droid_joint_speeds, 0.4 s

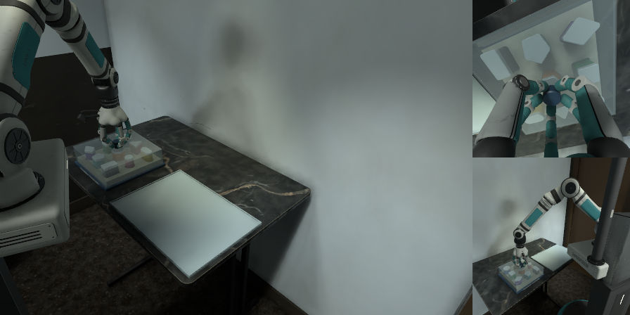R joints -64 42 98 0 40 26, 308 504 852, 1 1 -100, 79 61 1, 30, tips 0 -22 145, 22 -7 146, 14 20 146, -14 19 146, -21 -7 146. Torso joints 681. Base. Camera 255 -662 1455, 37 77 -51, 91 -41 4

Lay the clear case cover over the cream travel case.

[0.00, -0.14, 0.02, 0.00, 0.12, 0.00, 0.70, 0.000, -0.023, 0.003, 0.022, -0.009, 0.001, 0.015, 0.017, 0.001, -0.015, 0.020, 0.001, -0.027, -0.009, 0.001, 0.000, 0.000, 0.000, 0.000]
